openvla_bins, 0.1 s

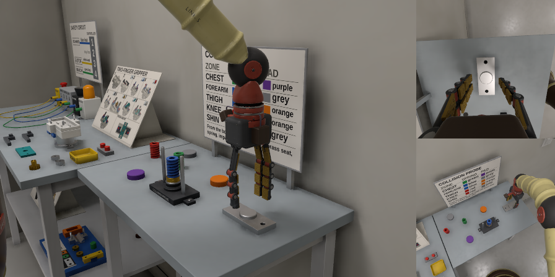R 91 123 833, 4 96 29, -81 20 -55, 68. Camera 422, -3 -96 -28

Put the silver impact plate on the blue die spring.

127 137 131 128 128 128 132
